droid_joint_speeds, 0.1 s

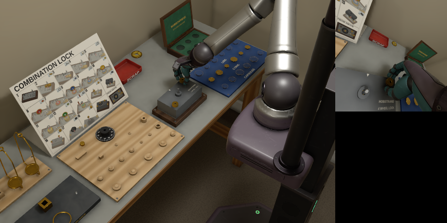R joints 60 62 50 116 49 -40 -75, 513 -141 86, -1 0 -100, 92 -38 -1, 27, tips 15 26 124, 24 67 125, 6 68 126, -10 40 66, -21 39 59. Torso joints 792. Base. Camera -231 985 1272, 41 -57 -71, -81 -59 0

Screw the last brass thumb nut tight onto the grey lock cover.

[-0.15, -0.25, -0.52, -0.28, -0.24, 1.45, -0.80, 0.72, 0.000, 0.000, 0.000, 0.000, 0.000, 0.000, 0.000, 0.000, 0.000, 0.000, 0.000, 0.000, 0.000, 0.000, 0.000, 0.000, 0.000, 0.000, 0.00]
